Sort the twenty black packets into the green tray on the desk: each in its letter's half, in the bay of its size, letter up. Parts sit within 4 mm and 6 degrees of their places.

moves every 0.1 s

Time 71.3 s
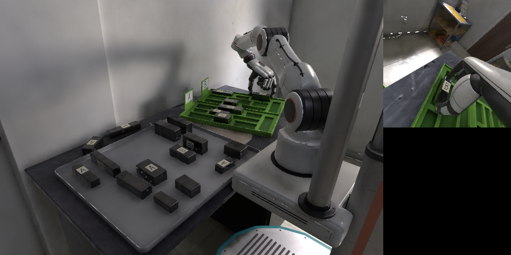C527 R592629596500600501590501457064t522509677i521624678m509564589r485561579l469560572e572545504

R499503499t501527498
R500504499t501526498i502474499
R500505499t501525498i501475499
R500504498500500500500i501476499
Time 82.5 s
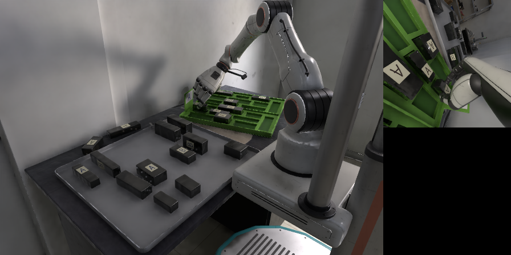C527 R508629560455587521458501409014t523542675i525590677m509564589r485561579l469559572e566522490

hold
hold
hold
hold
R499500500499501501500
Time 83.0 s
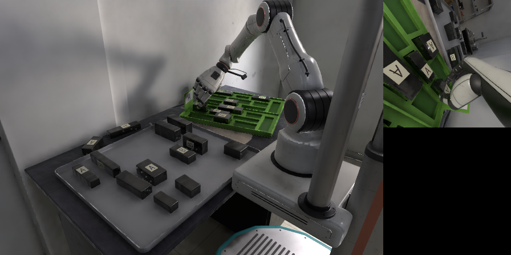C527 R507629560455587521458501409014t524542675i525590677m509564589r485561579l469559572e566522490

R498501500498502502500
R499503499
R500505499
R501505499
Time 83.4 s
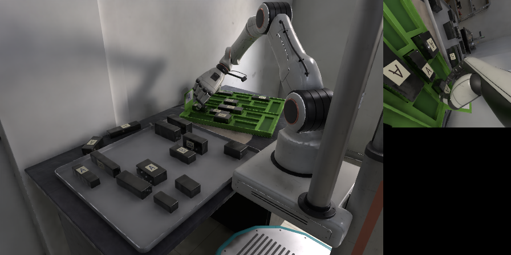C527 R507631560454586520457498410014t524542675i525590677m509564589r485561579l469559572e566523491

R501505499
R501503499
R500501499
hold
hold
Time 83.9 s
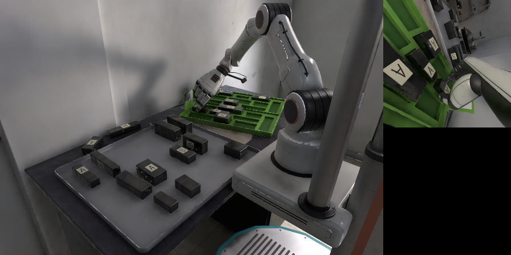C527 R507633560454586521457498410014t524542675i525590677m509564589r485561579l469559572e566524492

Rt502517495i500483495
Rt500499500i500499500
Ri501501500
Rt500499500i501502500
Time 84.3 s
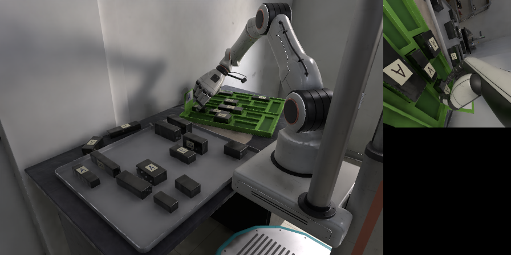C527 R507633560454586521457498410018t524540676i525592677m509564589r485561579l469559572e566524491

Rt500499500
Rt500498500i500502500
hold
hold
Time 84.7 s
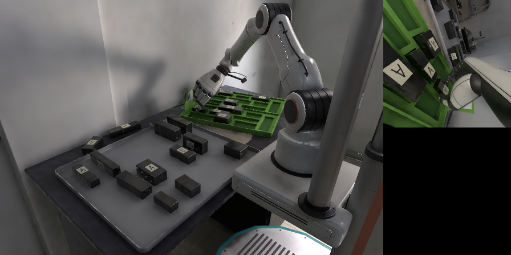C527 R507633560454586521457498410020t524538676i525595677m509564589r485561579l469559572e566524491

R500497499t499497500i499501500m500499505r500499502l500499502
R500494499t499497501i498502501m500499508r500499505l501497507
R501488499t498497501i497503501m500499508r500498505l501498505
R501480499m499500509r500497509l502496505
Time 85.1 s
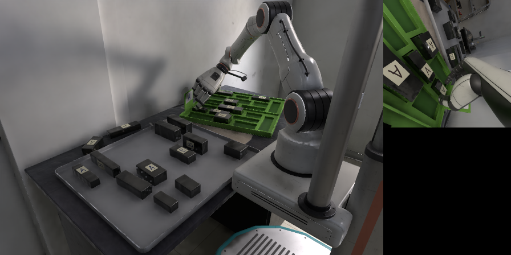C527 R507629560454586521457498410024t522535677i522597678m509563597r485559585l469557578e566523491

R499473498501499500500m500500503r500499505l501497504
R497469497502497500500m500500503r500501505l501498504
R493469494505493499500i500501500m500500503r500500503
R489471490509488499500r500499504l501501502
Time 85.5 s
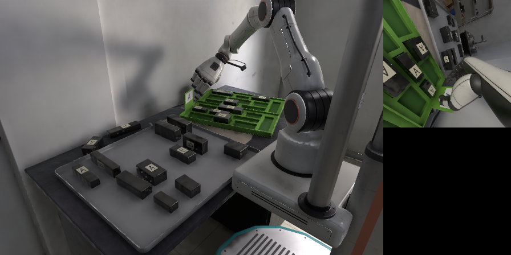C527 R505616558452585522464504407025t522534677i522599678m509562602r486558591l470554582e566517486

R484477485512484499500m500500503r500499502l501501502
R481481482515480499500m500500503r500499502
R479483481517477500500l500501502
R479483481516476500500
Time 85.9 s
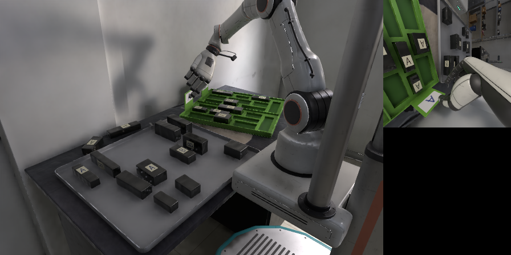C527 R496608551445579526494527404026t522534677i522600678m509562605r486557594l470555584e563509476

R479485483515476500500
R479486483515475500500
R479487483515476500500
R479486482515475501500
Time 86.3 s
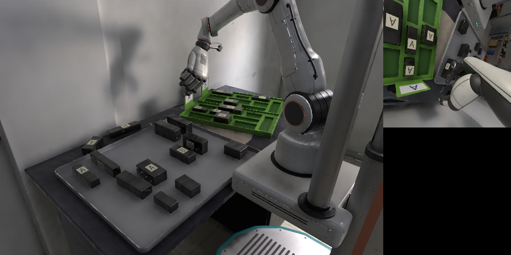C527 R486602544436573522527549417026t522534677i522600678m509562605r486557594l470556585e559504468

R480488483514475501500
R480489484513475500500
R480491485513475500500
R480491485512475500500
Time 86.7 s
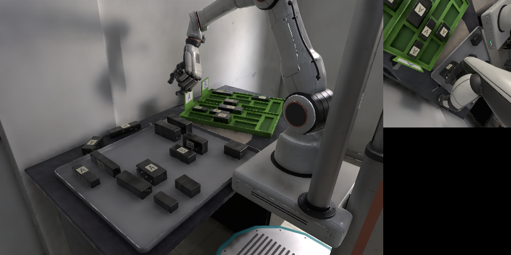C527 R477598536429569510554564445026t522534677i522600678m509562605r486557594l470556585e556501462

R480491485512475500500
R479491484512474501500
R479493484512474501500
R480494486512475500500
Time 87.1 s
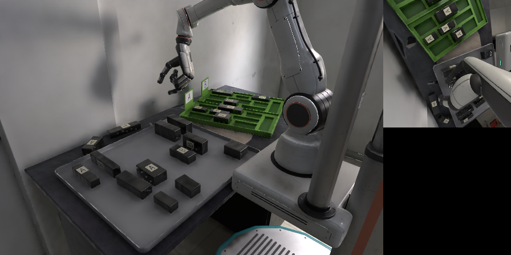C527 R467595529428569494569571482026t522534677i522600678m509562605r486557594l470556585e554500457

R479493485512474500500
R479494485511474500500
R478495485511474500500
R478496486511474500500
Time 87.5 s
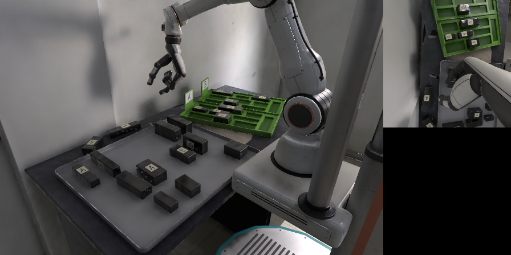C527 R458593522434572477568570523026t522534677i522600678m509562605r486557594l470556585e551500453

R478496485511474500500
R479497485511474500500
R478498486511473500500
R477498485511473500500
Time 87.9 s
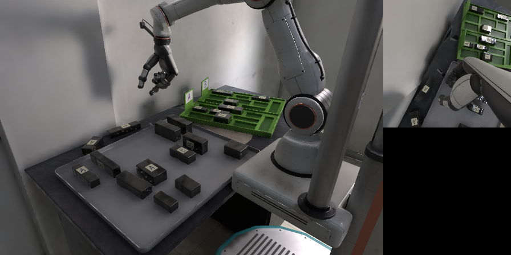C527 R448592515447577465552562559026t522534677i522600678m509562605r486557594l470556585e547500451

R478499485510474499500
R478500484511474499500
R478501484511474499500
R478501483511474499500
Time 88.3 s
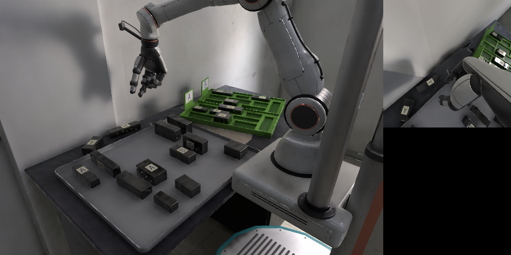C527 R439593508465585460524550584026t522534677i522600678m509562605r486557594l470556585e543501448

R478501484510474499500
R478502483511474499500
R477504483511474499500
R477505482511474499500
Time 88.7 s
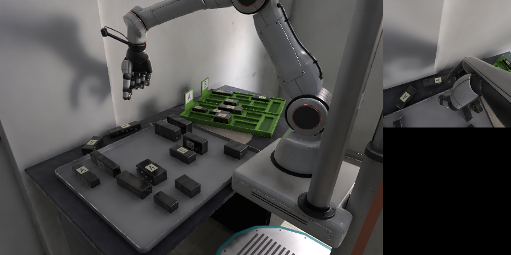C527 R430595501484592464489535593026t522534677i522600678m509562605r486557594l470556585e539503446

R477505482511474499500
R479505482512474499500
R478507481512474498500
R479508481512474498500
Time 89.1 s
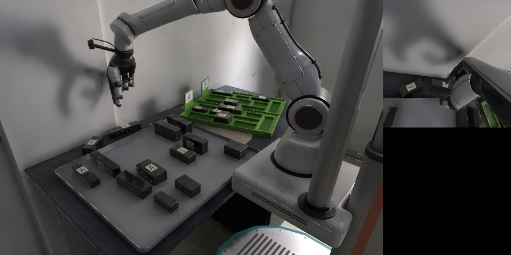C527 R421598494500597478453520586026t522534677i522600678m509562605r486557594l470556585e534505443

R479508482512474499500
R480509481512475499500
R480510481512475498500
R480511480512475498500
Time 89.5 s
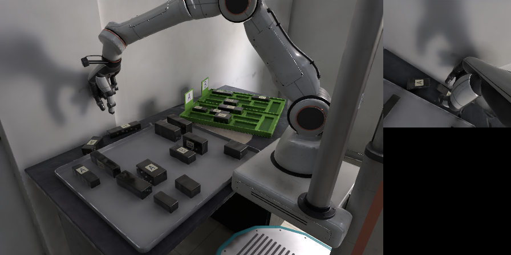C527 R412603486510600498424509564026t522534677i522600678m509562605r486557594l470556585e529507440

R480512480513474499500
R481513481513475499500
R482514482513476499500
R483517482512477499500
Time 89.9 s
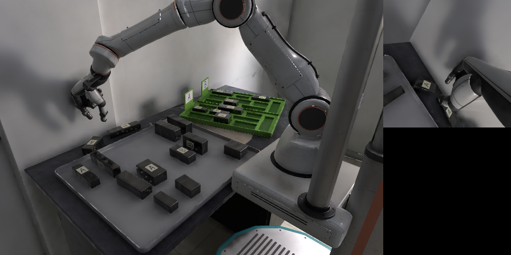C527 R403609479510597522405502533026t522534677i522600678m509562605r486557594l470556585e525510437

R487519484510481500500
R490524488508485501500
R495526494505491501500
R499525497502496501500
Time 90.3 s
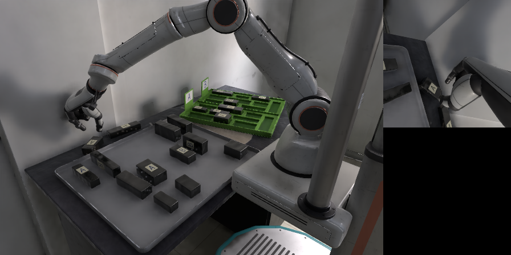C527 R398619476505594534401500514026t522534677i522600678m509562605r486557594l470556585e521513435

R501520499
R502514500
R502507501
R501501501500500501500
